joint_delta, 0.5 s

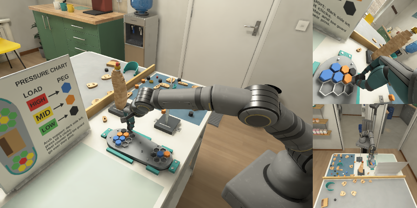R joints -58 49 -30 67 -6 42 52, 554 335 67, 0 0 -100, 100 -10 0, 9, tips 13 24 104, 13 53 105, 6 37 53. Torso joints 514. Base. Camera 38 621 596, 63 -51 -58, -59 -81 7

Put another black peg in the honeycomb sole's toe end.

R497500499513500484506491t501510497i502491497m500500500 B500500500
